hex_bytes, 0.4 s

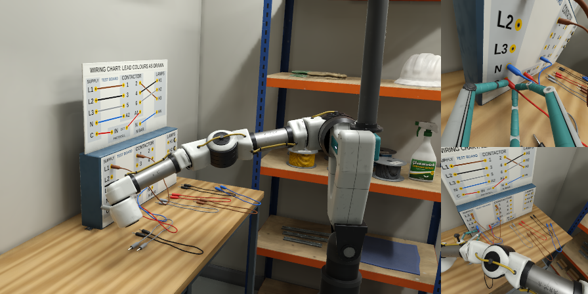R -338 613 1460, -28 35 90, 95 23 20, 11, tips 0 -23 200, 4 4 197, -5 4 198. Base. Camera 1525, 1 24 97, 100 -5 0

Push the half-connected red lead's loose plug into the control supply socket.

7FB8587B8800800800CBF8008128028E487E81F77384A8168047FF802
